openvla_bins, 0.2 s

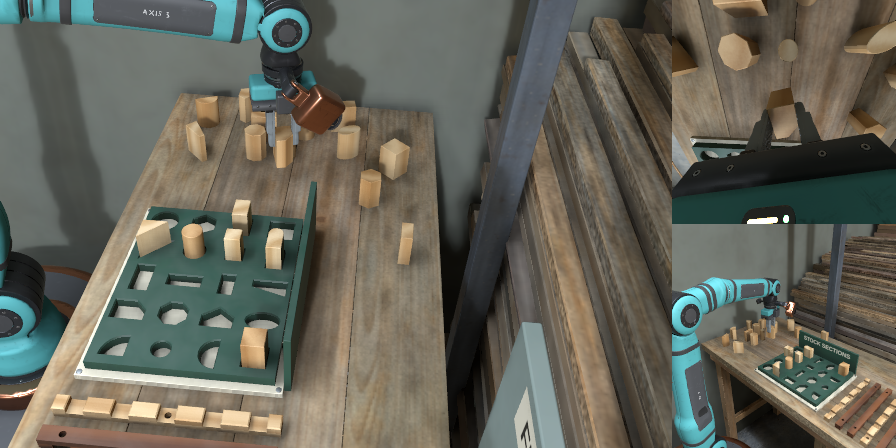R -95 -156 1217, -4 75 67, 98 -11 18, 31. Camera 791, 4 -75 -67

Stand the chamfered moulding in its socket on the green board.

113 135 98 129 110 112 1
